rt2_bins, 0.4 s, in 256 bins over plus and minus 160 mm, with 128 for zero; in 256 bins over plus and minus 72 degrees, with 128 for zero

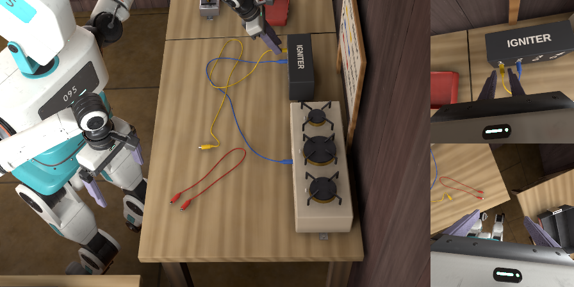R 423 -125 317, 0 0 -100, 0 -100 0, 128. L 385 660 65, 40 26 -88, 54 -84 0, 32. Base. Camera 1108 -529 1430, -40 44 -80, 82 56 -10

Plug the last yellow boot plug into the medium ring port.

0 128 128 128 128 128 128 0 121 77 153 129 126 90 192 128 128 128
